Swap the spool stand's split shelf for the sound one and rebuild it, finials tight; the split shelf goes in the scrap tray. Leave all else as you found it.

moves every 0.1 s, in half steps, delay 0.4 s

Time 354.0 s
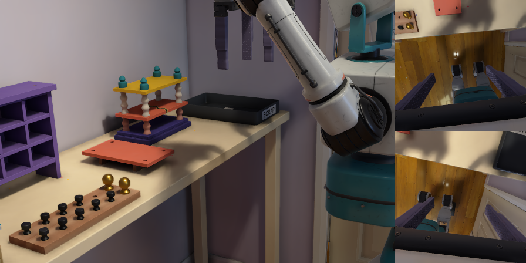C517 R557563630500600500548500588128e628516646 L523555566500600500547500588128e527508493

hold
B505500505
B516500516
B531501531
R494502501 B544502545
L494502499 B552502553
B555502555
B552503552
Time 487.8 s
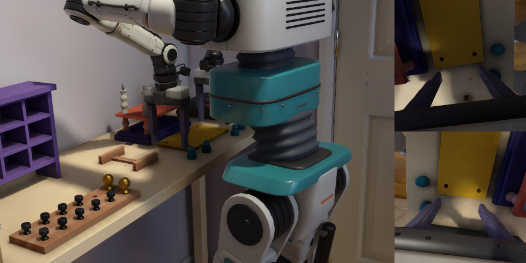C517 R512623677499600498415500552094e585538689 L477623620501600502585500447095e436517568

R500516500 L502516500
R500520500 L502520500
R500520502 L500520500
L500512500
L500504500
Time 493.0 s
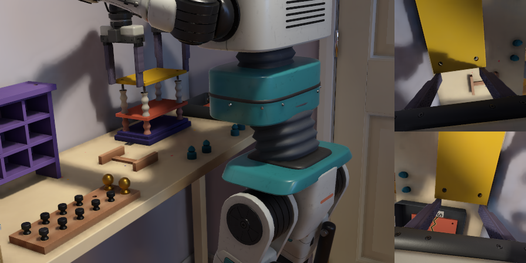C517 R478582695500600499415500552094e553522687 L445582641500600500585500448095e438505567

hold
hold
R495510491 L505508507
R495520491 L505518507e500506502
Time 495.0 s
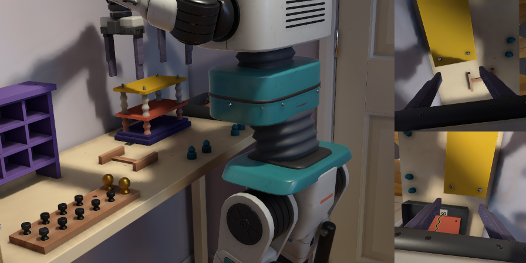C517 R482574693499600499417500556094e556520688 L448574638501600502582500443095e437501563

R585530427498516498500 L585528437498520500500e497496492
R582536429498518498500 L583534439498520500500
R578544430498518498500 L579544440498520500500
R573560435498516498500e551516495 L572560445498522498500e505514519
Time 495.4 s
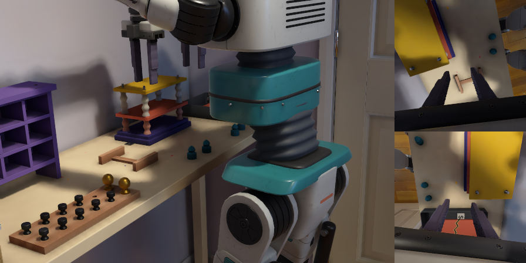C517 R499578679498600500425499566054e571522691 L465578625500600501573501432052e434497557

R564574444498516498500 L563572452498522498500
R550588456498518498500 L550586462498520500500
R537598469498518498500 L536596475500520500500
R521594481498514500500 L520592485500518500500
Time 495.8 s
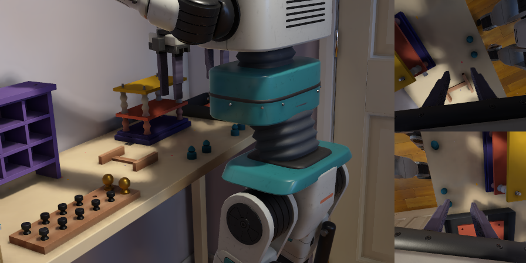C517 R517586664499600501434499575052e586525691 L483587612500600501561501421052e434498557

R510580489498512500500 L509578491500516500500
R505552497 L502550498e506526515
R500524500500502500500 L500524500
R500508500 L498508502500500500500
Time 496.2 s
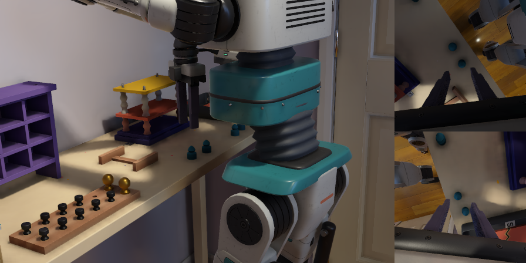C517 R527606655500600500445500583052e593531689 L493607604500600500548500412052e436506565

R500502500 L500502500
hold
hold
R500510500 L500510500
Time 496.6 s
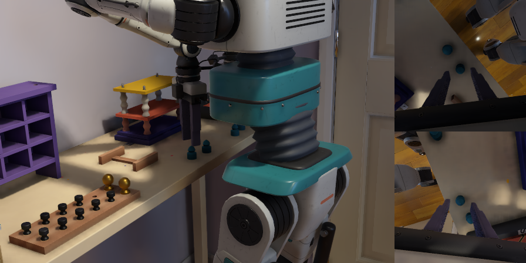C517 R527616654500600500448500586052e593537689 L493616604500600500543500410052e438512569

R500524500 L500522500
R500534500e494506499 L500534500
R500540500 L500540500
R500536500 L500536500
R500528500 L502528500
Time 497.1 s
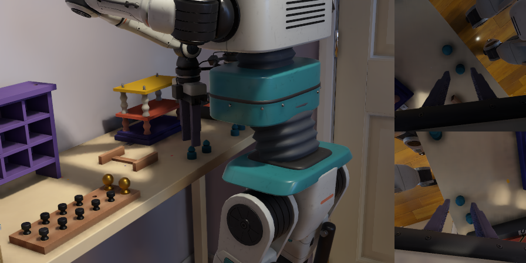C517 R528617654500600500448500586052e593537689 L493617604500600500543500410052e438513569

L502514498
R500504500 L500504500
R500500500
hold
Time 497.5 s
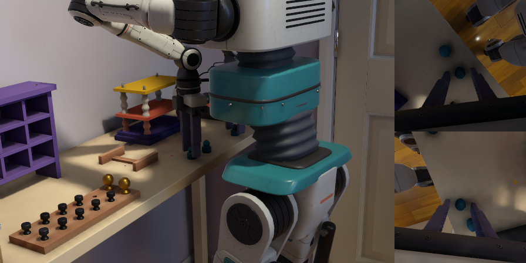C517 R528625654500600500448500586052e592540688 L493625604500600500543500410052e438519571

R500500500500500500460 L500500500500500500490
R500500500500500500460 L498500500
R500500500500500500460 L498500502500500500460
L498500502500500500460
R500500500500500500460 L500498502500500500474
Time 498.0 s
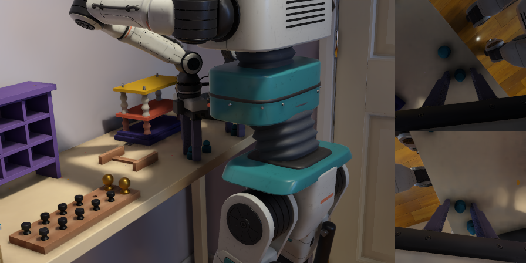C517 R527627655500600500448500586052e592540688 L494627604500600500543500410052e439520571

hold
R500498500 L500498500
R500490500 L500492500
R500478500500496500500 L500478500500494500500
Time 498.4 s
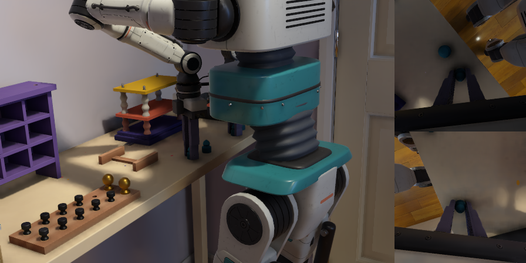C517 R527627654500600500448500586025e592540688 L493627604500600500543500410026e438520571

R498458502500476500500 L498450502500458500500
R495442503500454500500 L494424503500422500500e489454478
R489432507500442500500 L488414511500406500500
R483430510500436500500 L481416518498402500500
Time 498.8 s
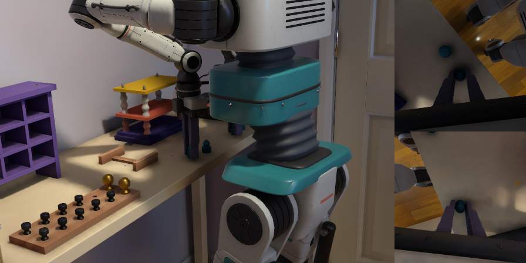C517 R528626654500600500448500585025e592540688 L493625604500600500544500410026e438519571

R476432515500434498500 L474420525498400500500
R467434520500434498500 L467426532500400500500e495456475
R460438525500432500500 L458432539500402500500e501456480
R456444528500432500500 L453440546500402500500e502464484
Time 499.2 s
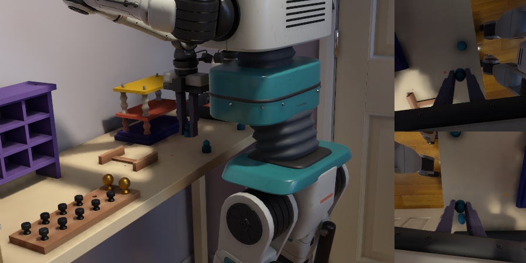C517 R526612656499600500421500561025e593535689 L491609606500600501586500450026e436511567

R451452532500434500500 L449448552500402500500e505470491
R447456533500434500500 L444456555500402500500e508478499
R445456533500434502500 L442460555500400500500e510482503
R445458533500432502500 L440462556500400500500e513482508
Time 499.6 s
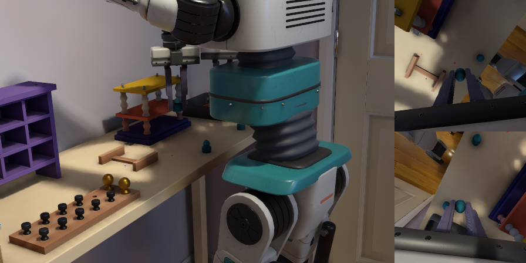C517 R518598660500600500401500514025e588529690 L483593613500600500597500524026e435502561

R447458535502432500500 L440462558500402502500e516484514
R447456535502434500500 L442464559502402502500e519486521
R445456533500434502500 L442464557502402502500e523486523
R445458533500434502500 L440464556502402500500e524492528
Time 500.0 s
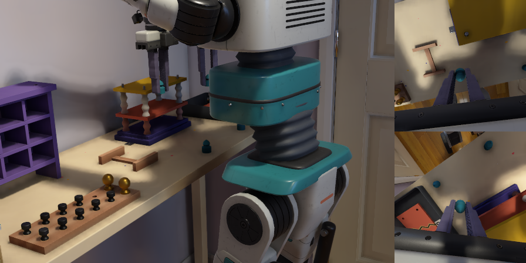C517 R506588668500600499407500464025e579525691 L471583625500600500553500585026e437496561

R449462533502436500500 L440464558502402500500e530496534
R452468530502442500500 L440468556500402502500
R462484525500454502500 L444484555500408502500
R471504518500464502500 L451506550502414502500
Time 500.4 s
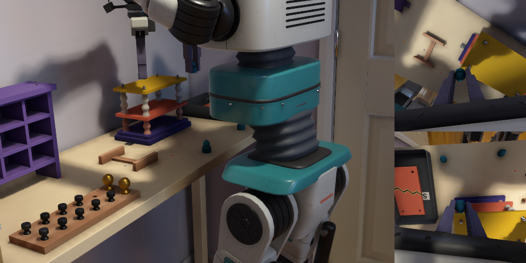C517 R494578675500600499437500423025e568521690 L458574638500600500480501598026e441493565

R482524512502466500500 L465536534502418502500
R491534507502468500500e496508499 L479558519502424502500e509528521
R496534501500480500500 L489552509502454502500
R500526500 L497532504
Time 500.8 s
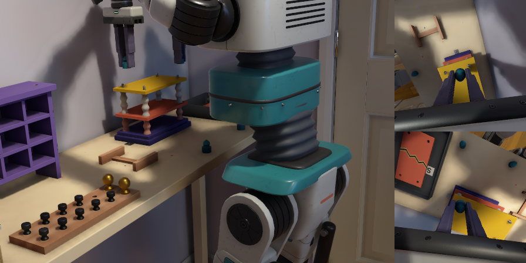C517 R485572681500600500469500405025e559518688 L446569649501600499425501566026e449495575

R500516498 L500516500500498500500
hold
hold
hold
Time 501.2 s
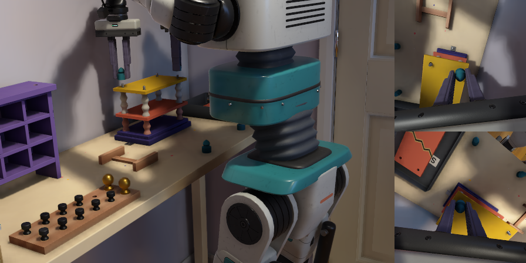C517 R483579682501600500490500400025e557520688 L441579654500600500402500519026e451502580

R500502502 L502502500
R500506502 L502506500
R502516502 L500516500
R502522500 L500522500
R500516500 L500516500
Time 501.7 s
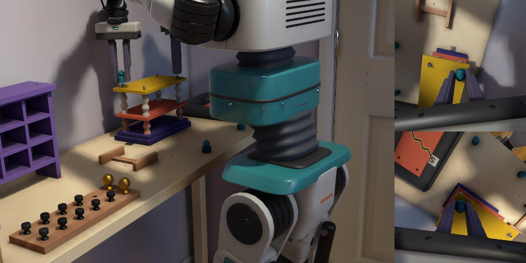C517 R483581682500600500490500400025e557521688 L441581654500600500402500518026e451503580

hold
hold
R500502502500546500500 L500502500500546500500
R500502502500592500500 L500502500500592500500e496506497
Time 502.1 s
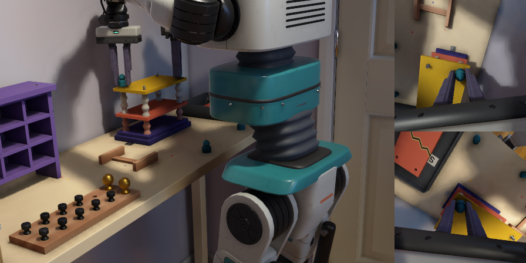C517 R483584682500600500490500400025e557522688 L441584654500600500402500519026e451505581

R500502502500606500500e502498500 L500502500500606500500e498502498
R500502502500608500500 L500502500500608500500
R500502502502610500500 L500502500500608500500
R500502502502610500500e502500502 L500502500500608500500
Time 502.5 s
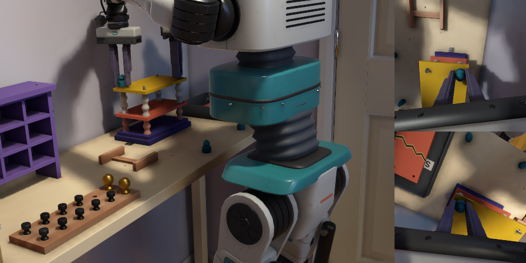C517 R483584682500600500467500406025e557523688 L441584654500600500409500542026e450505581

R500502502500608500500 L500502500500608500500
R500502502500608500500 L500502500500608500500
R500502502500608500500e502496500 L500502500500608500500e498508500
R500502502500608500500 L500502500500608500500
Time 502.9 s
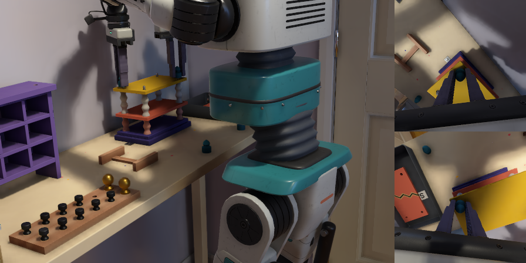C517 R483584682500600500408500461025e557523688 L441584654500600500469500595026e449507580

R500502502500608500500 L500502500500608500500
R500502502500608500500 L500502500500608500500e496504499
R500502502500608500500 L500502500500608500500
R500502502500608500500 L500502502500608500500
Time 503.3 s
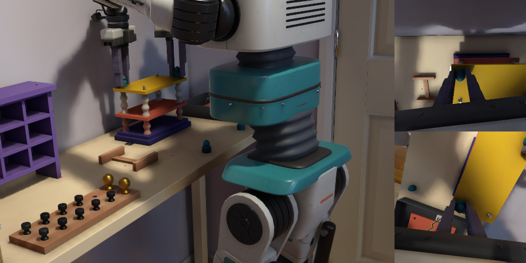C517 R483584682500600500409500541025e557523688 L441584654500600500549500587026e448509580

R500502500500608500500e500496500 L500502502500608500500e500506502
R500502500500608500500 L500502502500606500500
R500502500500606500500 L500502502500608500500
R500502500500606500500 L502502500500608500500e498504500
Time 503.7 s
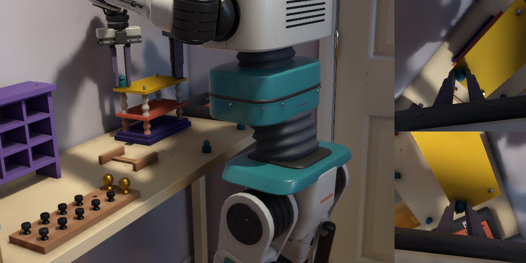C517 R483584682500600500469500595025e557523688 L441584654500600500598500522026e447510579

R500502500500608500500 L502502500500608500500
R500502500500608500500e500496500 L502502500500608500500e498504500
R500502500500608500500 L502500500500608500500
R500502500500608500500 L502500500500608500500
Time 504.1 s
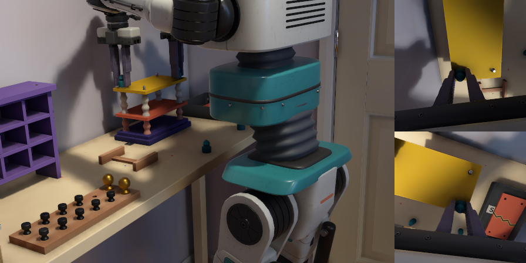C517 R483584682500600500549500587025e558523688 L441584654500600500582500443026e447512579

R500502500500608500500e500498500 L502500500500608500500e498506498
R500502500500608500500 L502500500500608500500
R500502500500608500500 L502500500500608500500e500502500
R500502500500608500500 L502500500500608500500
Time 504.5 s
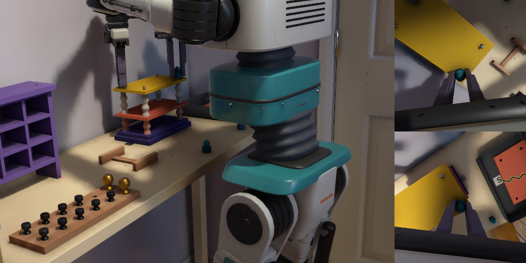C517 R483584682500600500597500523025e558522688 L441584654500600500514500401026e447513579

R500500500500608500500 L502500500500608500500
R500500500500600500500e502498500 L502500500500600500500e500500500
R500500500500562500500 L502500500500562500500
hold
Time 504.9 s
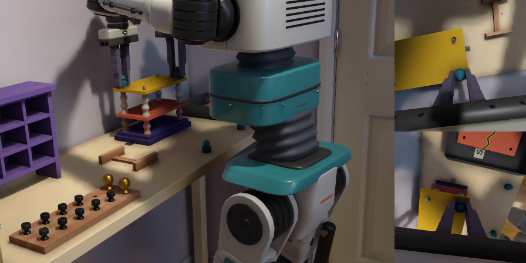C517 R483584682500600500582500443025e557522688 L441584654500600500436500423026e447514579

hold
L500500500500500500500
hold
R500500500500500500510 L500500500500500500510
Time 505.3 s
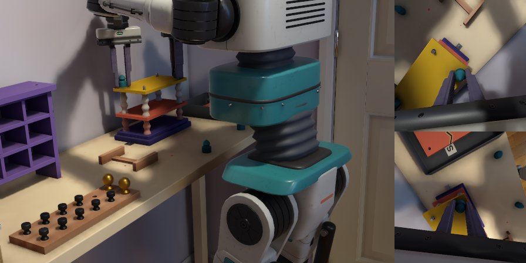C517 R483584682500600500537500407025e557522688 L441584654500600500404500471026e446515579

R500500500500500500509 L500500500500500500508
hold
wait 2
L500500500
R500500500500492500500 L500500500500492500500
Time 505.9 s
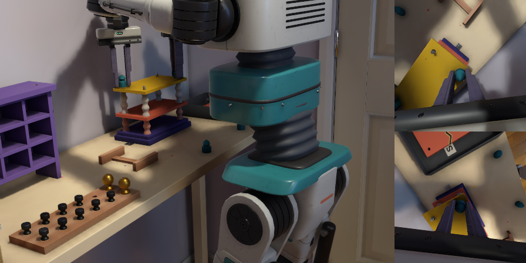C517 R483584682500600500537500407035e557522688 L441584654500600500404500471026e446515579

R500500500500454500500 L500500500500454500500
R500500500500414500500 L500500500500414500500
R500500500500396500500e502498500 L500500500500396500500e502494502
R500500500500392500500 L500500500500392500500
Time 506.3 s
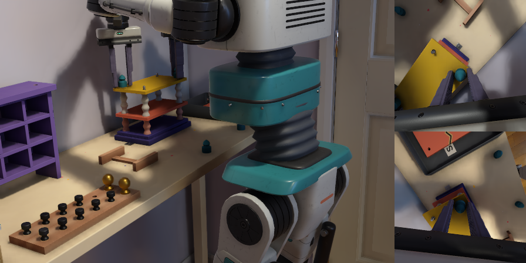C517 R483584682500600500538500408034e557522688 L441584654500600500405500470034e446515579

R500500500500392500500 L500500500500392500500
R500500500500392500500e500498500 L500500500500392500500e502492500
R500500502500392500500 L500500500500392500500
R500500500500394500500 L500500500500392500500
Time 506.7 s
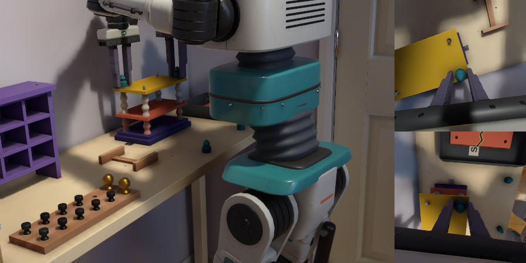C517 R483584682500600500586500449034e557523688 L441584654500600500442500419034e447514579

R500500500500394500500 L500500500500392500500
R500500500500392498500e498496500 L500500500500392500500e502490498
R502500500500392498500 L500500500500392500500
R500500500500392500500 L500498500500394500500
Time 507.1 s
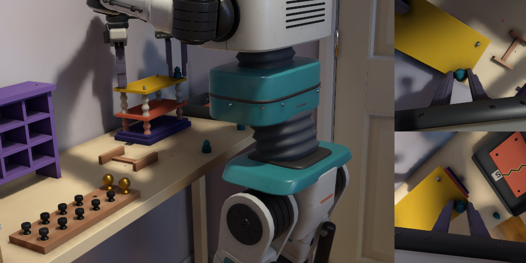C517 R483584683500600500596500529034e558523688 L441584654500600500521500402034e447513579

R500500500500392500500e502498500 L500500500500394500500e504492503
R500500500500392500500 L500500498500392500500
R500500500500392500500 L500498500500392498500
R500500500500392500500 L498500500500392498500e504492503
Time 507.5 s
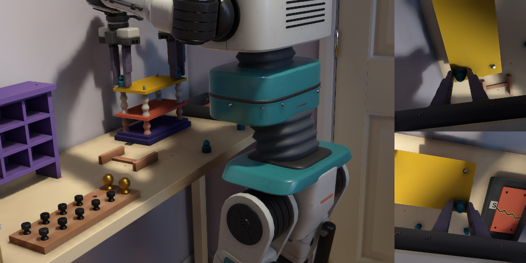C517 R483584682500600500543500590034e557523688 L441584654500600500586500449034e447512579

R500500500500392500500 L500500500500392500500
R500500500500392500500e500496500 L500498500500392500500
R500500500500394500500 L500500500500392500500
R500498500500394500500 L500500500500392500500
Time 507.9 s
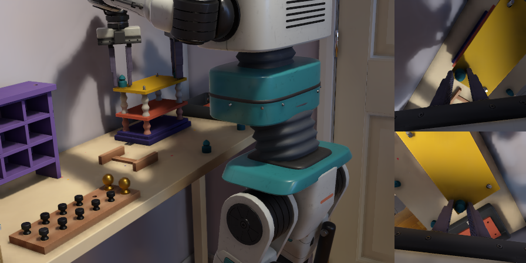C517 R483584682500600500462500593034e557523688 L441584654500600500596500529034e447511579

R500500500500392500500 L500502500500392500500
R500500500500392500500e500496500 L500500500500394500500e506490501
R500500500500392500500 L500500500500394500500
R500498500500392502500 L500498500500392500500
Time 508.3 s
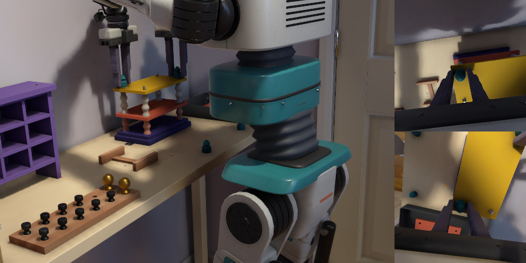C517 R483584682500600500406500535034e557523688 L441584654500600500543500590034e448509580

R498500500500392502500 L500500500500392498500e506488501
R500502500500392500500 L500500500500392500500
R500500500500392500500e500496500 L500498500500392500500
R500500500500400500500 L500500500500400500500
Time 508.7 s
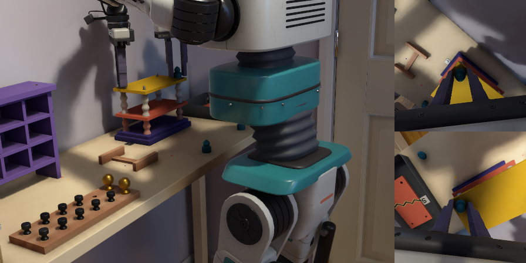C517 R483584682500600500411500455034e557523688 L441584654500600500463500593034e449507580

R500500500500438500500 L500500500500438500500
hold
hold
R500498500500500500466 L500500500500500500466
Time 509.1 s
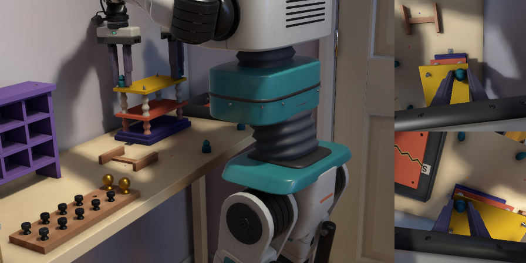C517 R483584682500600500473500404034e557523688 L441584654500600500407500536034e450505581

hold
R500500500
hold
hold
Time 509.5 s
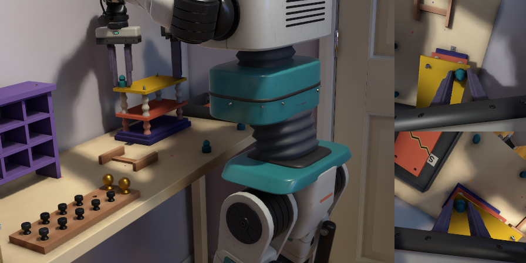C517 R483584682500600500490500400034e557523688 L441584654500600500402500519034e451505581

hold
R500500500500508500500 L500500500500508500500
R500500500500546500500 L500500500502546500500
R500500500500588500500e500496500 L500500500502588500500e495502495
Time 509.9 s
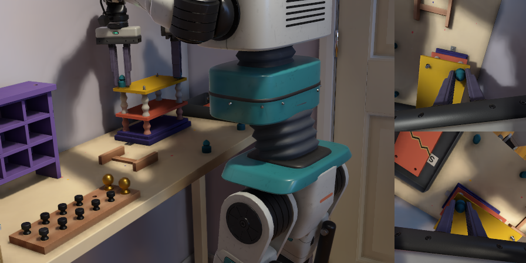C517 R483584682500600500491500400026e557523688 L441584654500600500402500518026e451505581

R500502500500604500500 L500500500500604500500
R500502500500608500500 L500500500500606502500
R500500500500608500500 L500500500500608500500
R500500500500608500500e500496500 L500500500500608500500e496506497
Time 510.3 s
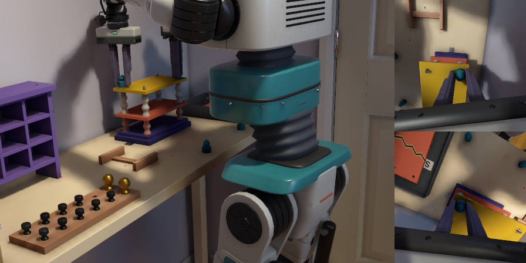C517 R483584682500600500466500406026e557523688 L441584654500600500409500542026e450505580

R500500500500608500500 L500500500500608500500
R500500500500608500500 L500500500500608500500
R500500500500608500500e500498500 L500500500500608500500e496508497
R500500500500608500500 L500500500500608500500
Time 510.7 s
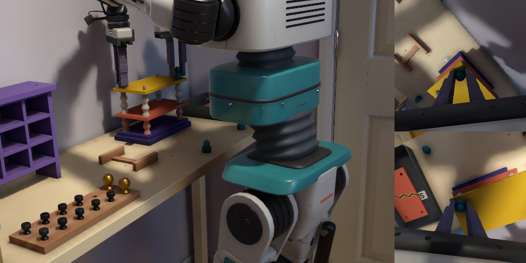C517 R483584682500600500408500461026e557523688 L441584654500600500469500595026e449508580

R500502500500608500500 L500500500500608500500e498504500
R500502500500606500500 L500500500500608500500
R500502500500606500500 L500500500500606500500
R500502500500608500500e500496500 L500500500500606500500e498506500
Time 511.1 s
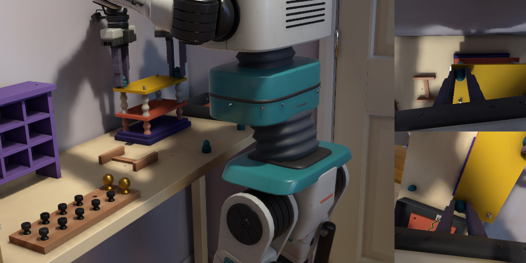C517 R483584682500600500409500542026e557522688 L441584654500600500550500587026e448509580

R500502500500608500500 L500500500500608500500
R500500500500608500500 L500500500500608500500e498506500
R500500500500608500500 L500500500500608500500
R500500500500608500500 L500500500500608500500e500502500
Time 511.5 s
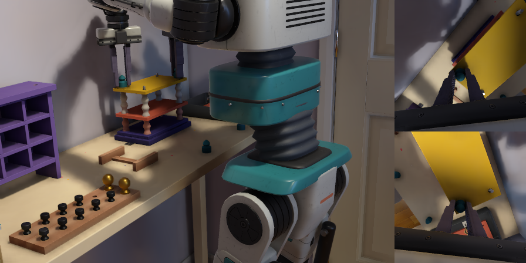C517 R483584682500600500469500595026e557523688 L441584654500600500597500523026e447511579

R500500500500608500500 L500500500500608500500
R500500500500608500500e500496500 L500500500500608500500e498504498
R500502500500608500500 L500500500500608500500
R500502500500608500500 L500500500500608500500
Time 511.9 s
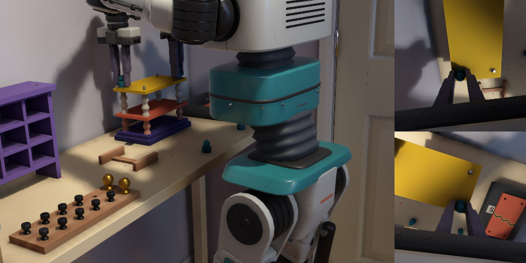C517 R483584682500600500549500587026e557523688 L441584654500600500582500443026e447512579

R500502500500608500500e500498500 L500500500500608500500e500502500
R500502500500608500500 L500500500500608500500
R500502500500608500500 L500500500500608500500
R500500500500608500500 L500500500500608500500
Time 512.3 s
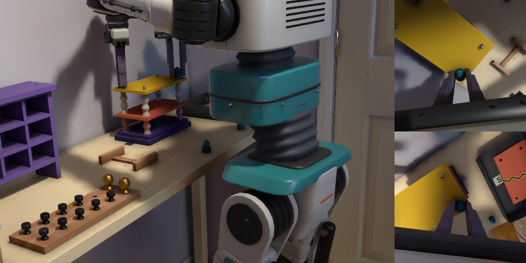C517 R483584682500600500597500523026e557522688 L441584654500600500514500401026e447513579

R500500500500608500500e502498500 L500500500500608500500e499500496
R500500500500600500500 L500500500500600500500
R500500500500562500500 L500500500500562500500
hold
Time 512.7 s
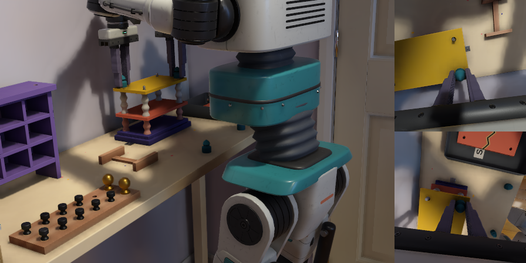C517 R483584682500600500582500443026e557523688 L441584654500600500436500423026e447515579

hold
R500500500500500500500 L500500500500500500500
hold
R500500500500500500510 L500500500500500500510
